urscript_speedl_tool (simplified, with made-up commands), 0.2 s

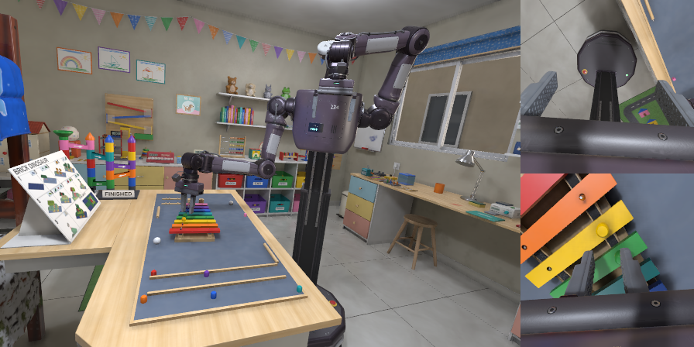R -271 395 1016, -3 100 -9, -95 0 31, 28. L 246 -39 906, 0 100 0, -96 0 27, 110. Base. Camera 484, 2 20 98, 100 -10 0

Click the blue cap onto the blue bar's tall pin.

right: speedl(in_tool([0.095, -0.209, -0.010, -0.04, 0.31, 0.25]), a=5)
right: rq_move(189)
left: speedl(in_tool([0.000, -0.002, 0.000, 0.00, 0.00, 0.00]), a=5)
left: rq_move(0)
set_base([0.000, 0.000, 0.00])
